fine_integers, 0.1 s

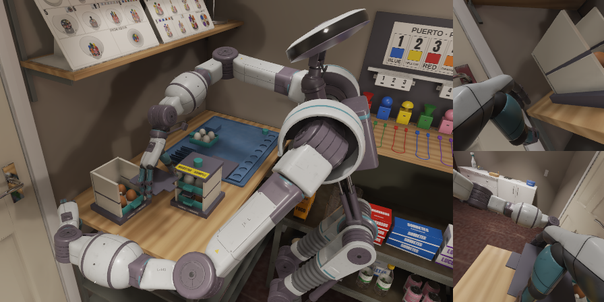R 576 181 189, -28 4 -96, 28 96 -4, 119, tips 20 -18 150, 30 131 153, 6 119 155. L 886 308 31, 43 -49 -76, -57 51 -64, 60, tips 21 -18 153, 30 -98 155, 6 -98 155. Base. Camera 94 1072 931, 23 -83 -51, -95 -29 5
57567,18142,18932,-4096,-28282,-39,11900,2039,-1766,15013,2994,13089,15288,575,11864,15526,88566,30757,3114,-10934,25383,-9647,6031,2150,-1756,15335,2965,-9823,15482,599,-9831,15451,0,0,0

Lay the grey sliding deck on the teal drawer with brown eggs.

57585,19206,14106,-4133,-28341,-140,10654,2006,-905,15266,2922,12460,15404,646,11512,15539,88566,30691,3163,-10927,25385,-9642,6024,2148,-1823,15333,2967,-9845,15497,593,-9901,15445,-2,-5,0
